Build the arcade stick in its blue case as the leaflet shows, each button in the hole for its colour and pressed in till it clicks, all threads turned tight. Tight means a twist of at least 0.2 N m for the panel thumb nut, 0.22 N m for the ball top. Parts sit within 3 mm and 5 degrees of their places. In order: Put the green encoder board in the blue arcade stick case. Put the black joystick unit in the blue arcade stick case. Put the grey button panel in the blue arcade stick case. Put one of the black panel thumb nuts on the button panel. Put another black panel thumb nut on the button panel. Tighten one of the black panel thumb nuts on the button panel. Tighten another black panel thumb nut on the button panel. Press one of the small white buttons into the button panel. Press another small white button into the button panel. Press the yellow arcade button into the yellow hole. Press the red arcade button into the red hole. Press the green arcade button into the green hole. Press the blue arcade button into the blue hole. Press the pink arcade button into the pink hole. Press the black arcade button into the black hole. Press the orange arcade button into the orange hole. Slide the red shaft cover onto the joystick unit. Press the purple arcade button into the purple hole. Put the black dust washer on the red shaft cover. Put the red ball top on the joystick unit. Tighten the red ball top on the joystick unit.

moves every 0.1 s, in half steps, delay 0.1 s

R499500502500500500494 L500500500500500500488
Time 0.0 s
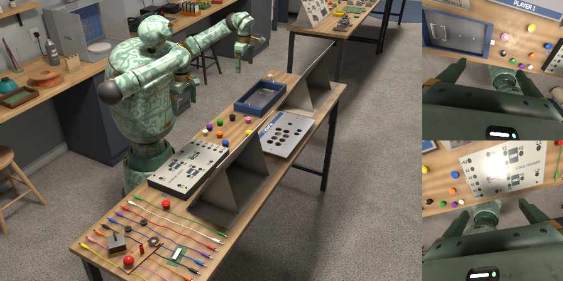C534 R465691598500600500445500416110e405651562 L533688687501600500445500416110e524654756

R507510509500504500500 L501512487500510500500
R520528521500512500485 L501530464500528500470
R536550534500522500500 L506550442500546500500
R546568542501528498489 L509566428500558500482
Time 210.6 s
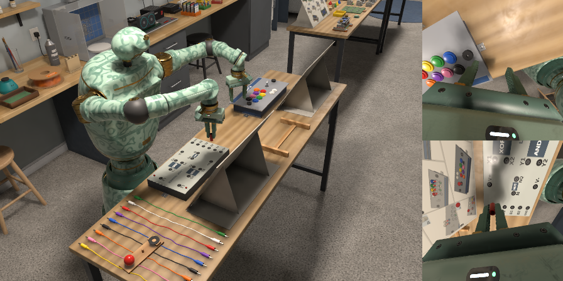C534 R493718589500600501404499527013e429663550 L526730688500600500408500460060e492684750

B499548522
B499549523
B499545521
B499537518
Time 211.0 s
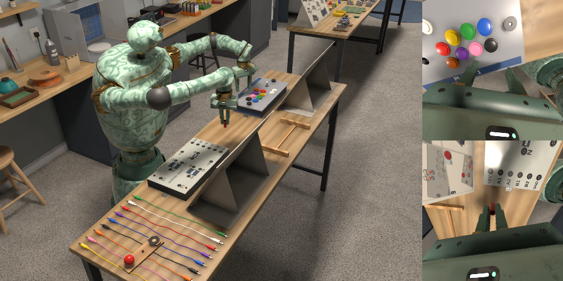C534 R508718614499600500402499520013e446663571 L535730716500600500411500454060e497684774

B500528513
B500516507
B500509504
B502513506
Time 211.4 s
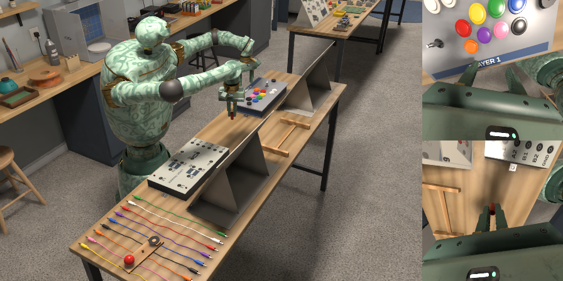C534 R514718627499600500401499517013e456663584 L538730730499600500413499451060e498684789

B503525512
B504537518
B505546522
B506550524
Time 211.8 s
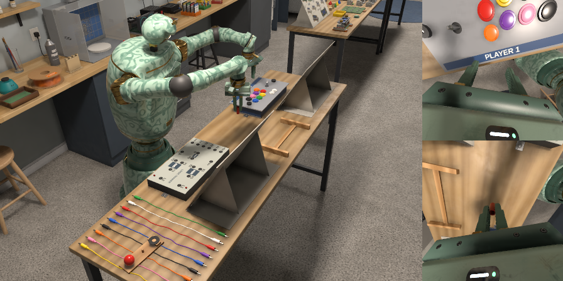C534 R523718643499600501401499513013e465664595 L543730746500600500415500448060e500684801

B505550524
B505546522
B504539518
B503528513
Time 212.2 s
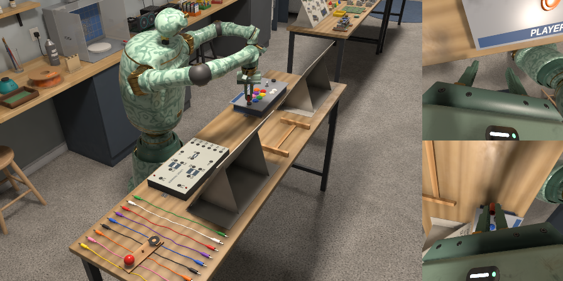C534 R537718670499600500400499506013e483663618 L549730774500600500418499442060e503684826

B502515507
B502510505
B505517509
B508531516
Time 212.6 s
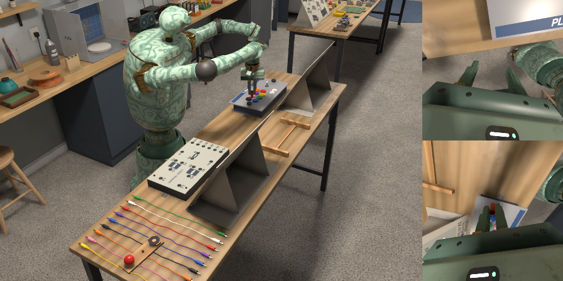C534 R541718678500600501400499504013e489663628 L551729783500600500420500440060e504684837

B511544522
B513552526
B513552527
B512549525
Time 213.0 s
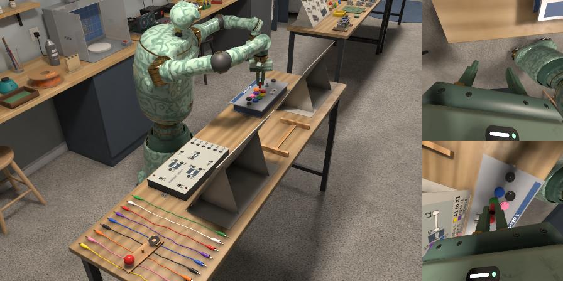C534 R555719705499600500400499497013e505663648 L558730810500600500424500435060e507684857

B510540520
B507527514
B503513507
hold
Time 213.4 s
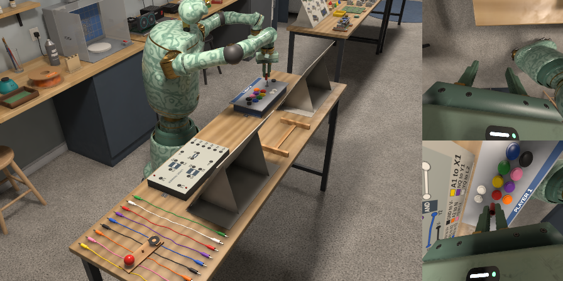C534 R564719726499600500400499492013e518663669 L561730831500600499428499431060e508684877

hold
hold
hold
R503500520 L497498480500494500500
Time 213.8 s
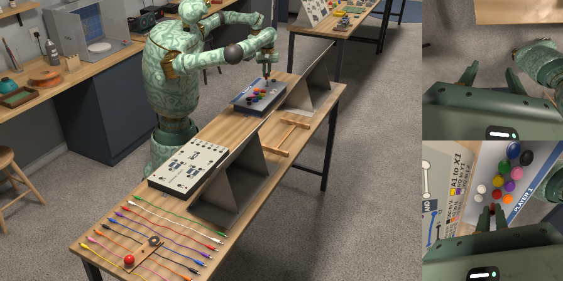C534 R564718725499600500400499492013e519663670 L561730831500600500428500431060e508684878

R507504542 L496494455500484500492
R512512563 L497496436500464500500
R513518570499500497500 L498498424500446500500
R508524555 L497500415500436500500
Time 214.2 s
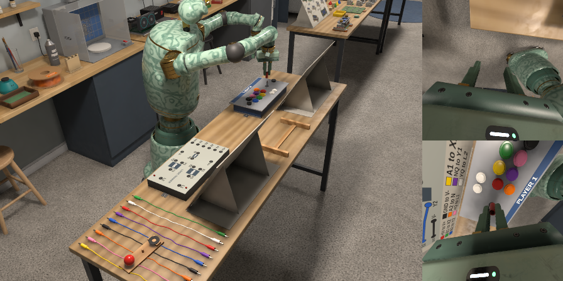C534 R566720735499600500400499492013e521664678 L561729820500600500443500418052e513684875

R504528532 L497498417500438500500
R502520512 L497500432500456500500
L498500452500478500500
R497500501 L497500475
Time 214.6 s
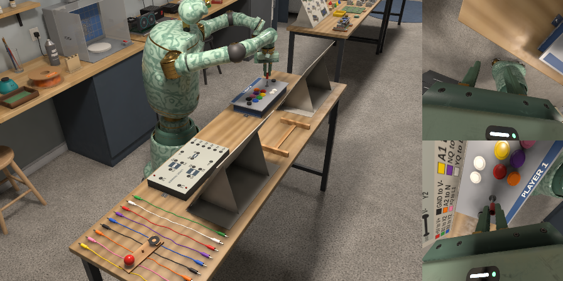C534 R568725741500600500400500492013e523668685 L560730804500600500477500403052e523683867

hold
hold
hold
R499506502 L500498500
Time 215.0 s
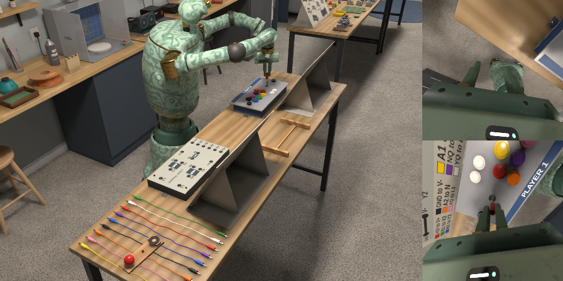C534 R567725741500600500400500492013e523668685 L560730802500600500478500402052e525682865

R499514504
R499522504
R499526502
R500530500
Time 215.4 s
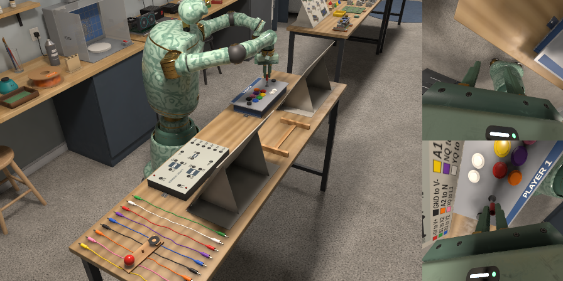C534 R567728742500600500400500492013e523669686 L560730802500600500478500402052e525682865

R499540497
R500542496
R498530499
R498532499
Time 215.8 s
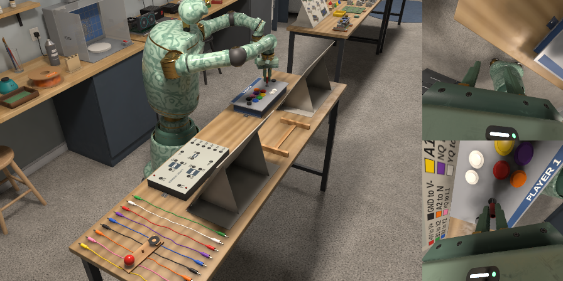C534 R568734742500600500400500492013e524673685 L560730802500600500478500402052e525682865

R498534499
hold
R497510503
hold
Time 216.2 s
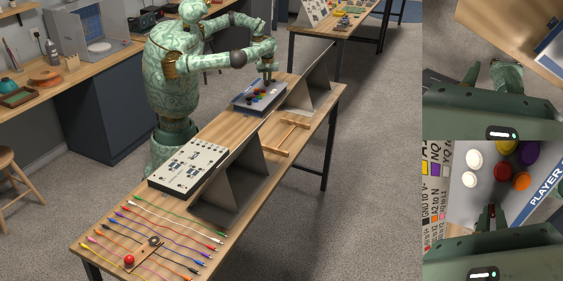C534 R568738742500600500400500492013e524676685 L560730802500600500478500402052e525682865

hold
hold
R498498499500500500514
hold
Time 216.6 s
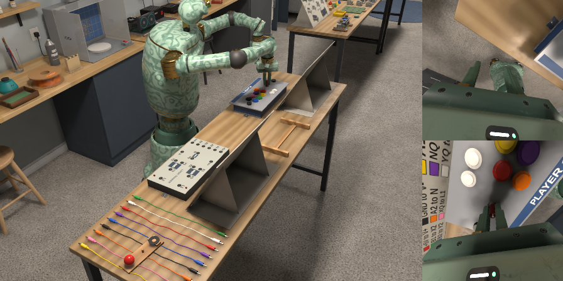C534 R567739742500600500400500492013e524676685 L560730802500600500478500402052e525682865

R500498500
hold
R497488492
R494468476
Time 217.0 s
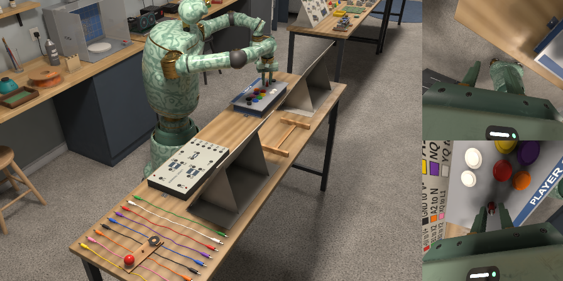C534 R567738742500600500400500492027e524676685 L560730802500600500478500402052e525682865

R489460446500500500505
R483470409
R477486381502500501505
R476496372
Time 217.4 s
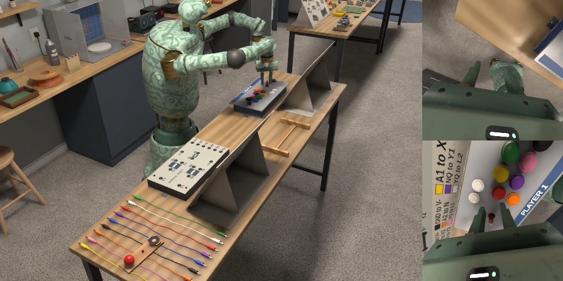C534 R565732727500600500400500491037e522671674 L560730802500600500478500402052e525682865

R474502371499500502505
R474504371
R475502369499500502504e441504405
R473502369
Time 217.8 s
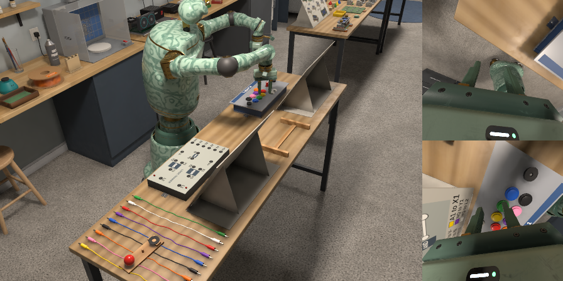C534 R559732700500600501400500491046e512670650 L560730802500600500478500402052e525682865

R471504372497500501507
R475506380
R480506399
R485508423
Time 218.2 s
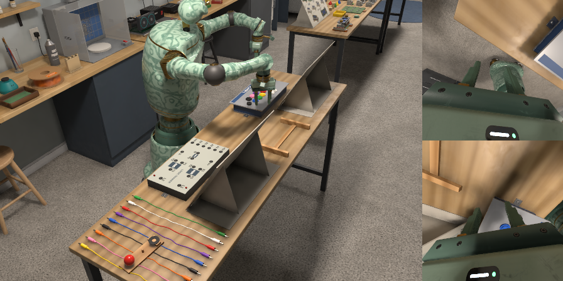C534 R554733674500600500400500491053e498671633 L560730802500600500478500402052e525682865

R489508452
R495504481
hold
hold
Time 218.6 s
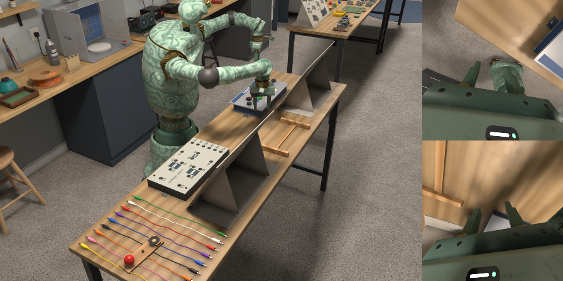C534 R552734666500600500400500491053e491671628 L560730802500600500478500402052e525682865

R498500499
B500497498
B498489494
B495478488
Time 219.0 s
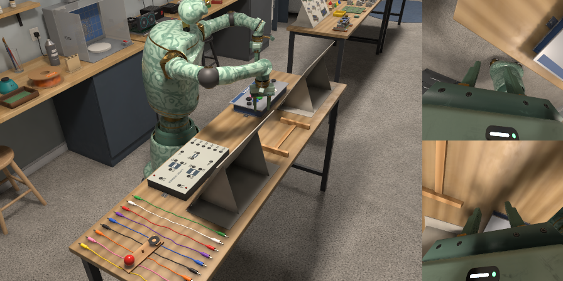C534 R551734665500600500400500492053e491671628 L560730801500600500478500403052e526682864

B493467482
B492458477
B491451473
B490449471
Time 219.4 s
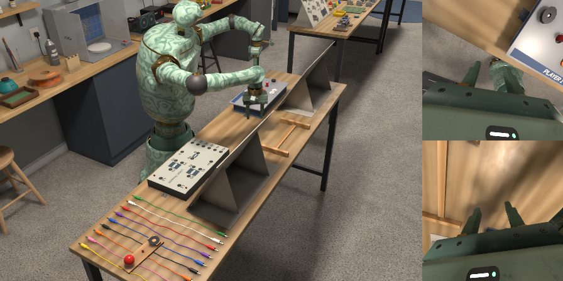C534 R539735643500600500400500498053e479671612 L556730779500600500472500404052e526682847

B489449471
B490452474
B491457477
B493467482
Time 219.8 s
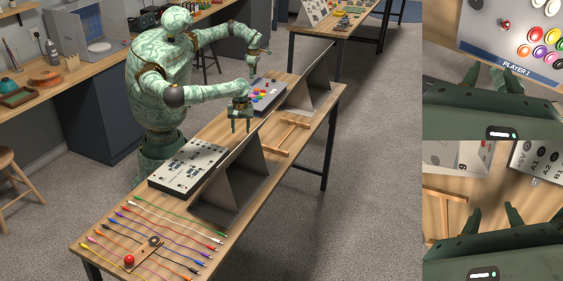C534 R521735615500600500400500506053e458671589 L549729748500600500464500407052e524682819

B496477487
B498489494
B500491495
B500483490
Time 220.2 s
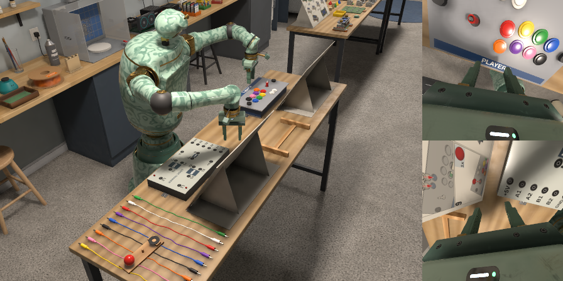C534 R513735604500600500400500509053e447671578 L545730737500600500461500408052e522682806

B499470483
B499458477
B499450473
B499446470
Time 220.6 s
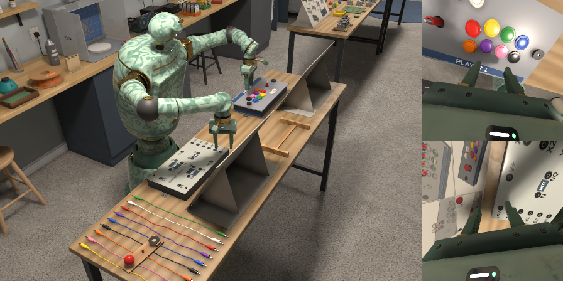C534 R501735585500600500401500515053e436671565 L541729716500600500456500410052e522682789

B498445469
B498448471
B499454475
B500463480
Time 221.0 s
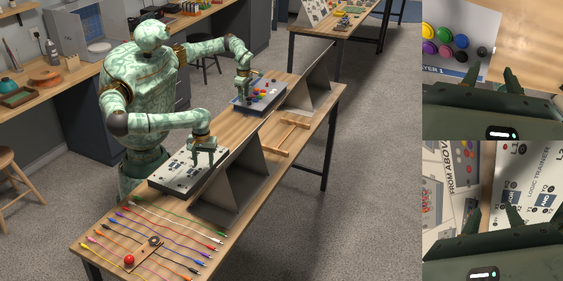C534 R480735557500600500403500523053e414671543 L531729683500600500448500414052e519682758

B500476487
B500488493
B501490494
B503479489
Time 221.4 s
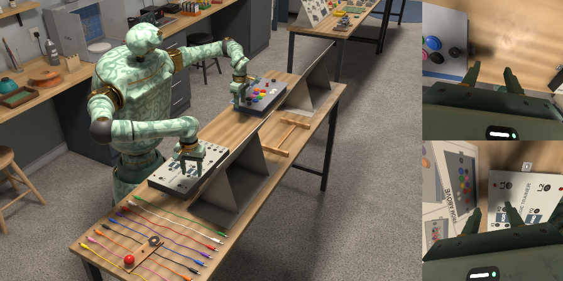C534 R471735547500600500404500527053e402671532 L527730671500600500445500416052e516682743

B505465481
B507454474
B508446470
B508443469
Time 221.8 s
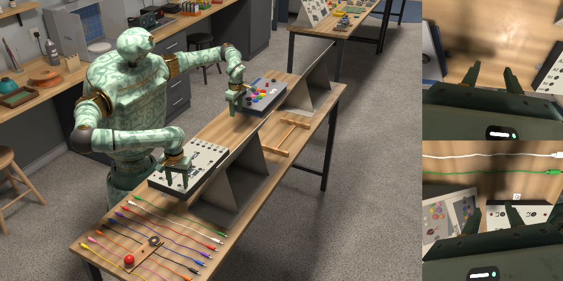C534 R456735526500600500406500533053e389671519 L520730647500600500440500420052e514682723

B508443468
B508448470
B507457476
B505469483
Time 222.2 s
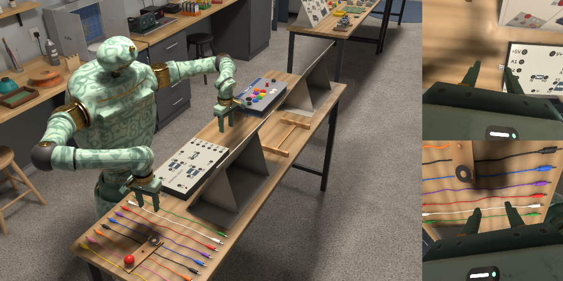C534 R433735499500600500409500541053e365671498 L507729614500600500433500426052e508682690

B502484491
B502491495
B506484491
B510471483
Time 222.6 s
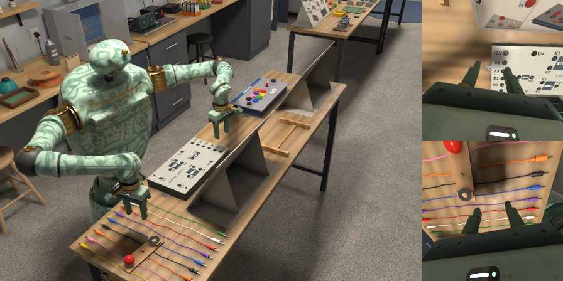C534 R426734492500600500410500544053e355671491 L503730605500600500431500428052e505682677

B514459476
B517451472
B518446469
B518446469
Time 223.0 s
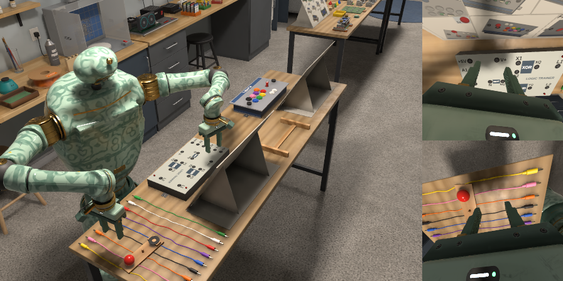C534 R407735470500600500414500550053e339671476 L492730576500600500426500433052e501682652

B517450471
B514457475
B511468481
B506482490
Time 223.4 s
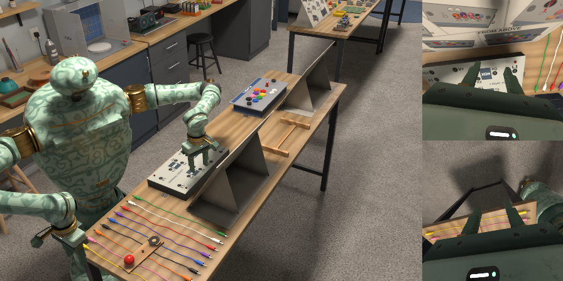C534 R384735447500600500418500557053e316671459 L478730547500600500421500439052e493682620

hold
hold
hold
hold
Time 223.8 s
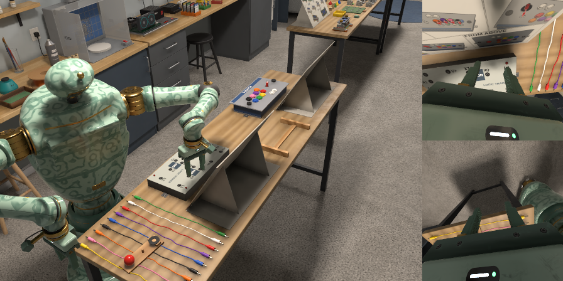C534 R382734445500600500419500558053e311671455 L477730543500600500420500440052e491682614

hold
hold
hold
hold
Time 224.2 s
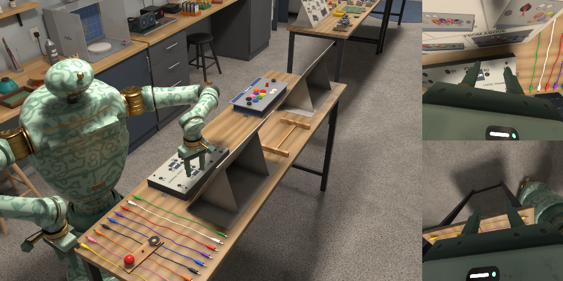C534 R382735445500600500419500558053e311671455 L476730543500600500420500440052e491682614

hold
L486502477
L470504447
L454510417
L443514400
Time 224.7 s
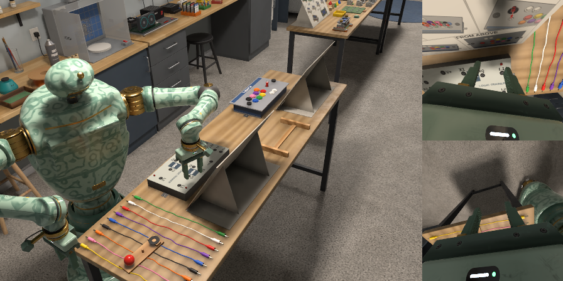C534 R382734445500600500419500558053e311671455 L473730538500600500420500440052e491682608

L438518391
L437518389
L438518387
L435518388
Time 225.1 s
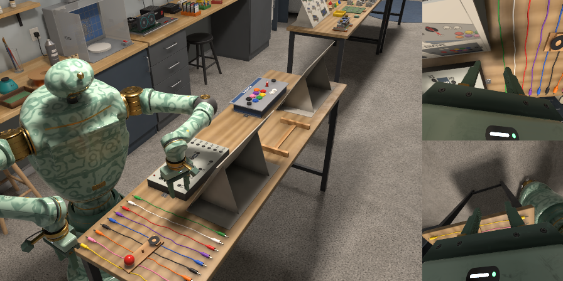C534 R382735445500600500419500558053e311671455 L461734515500600501420500440052e487683582

L437520389e439520389
L437520389
L439520389
L442518397
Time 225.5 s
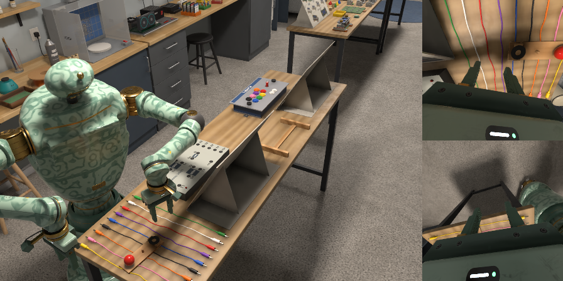C534 R382735445500600500419500558053e311671455 L447738491500600501420500440052e474686558

L456522422
L471524450
L486516475
hold
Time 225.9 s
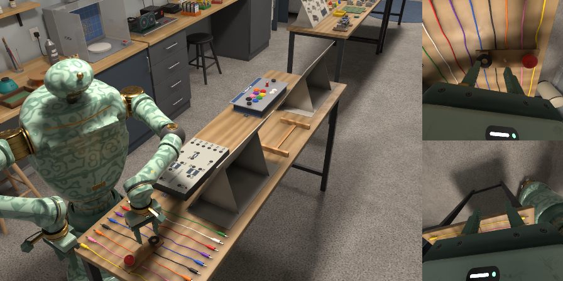C534 R382735445500600500419500558053e311671455 L438743474500600501420500440052e457689543

hold
hold
hold
L510490513
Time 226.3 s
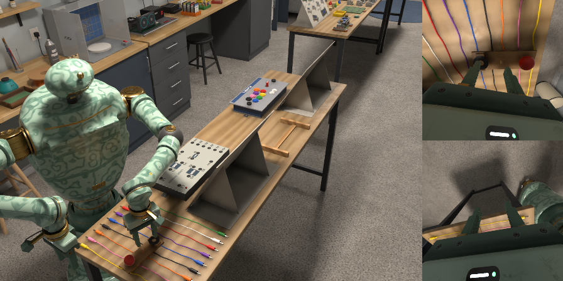C534 R382735445500600500419500558053e311671455 L437744473500600500420500440052e457689542

L522486526
L525496529
L518508525
L510508513
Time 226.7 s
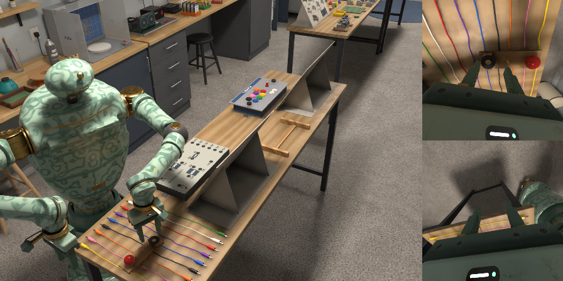C534 R382735445500600500419500558053e311671455 L441742477500600500420500440052e462689546

hold
L499500502
hold
hold
hold
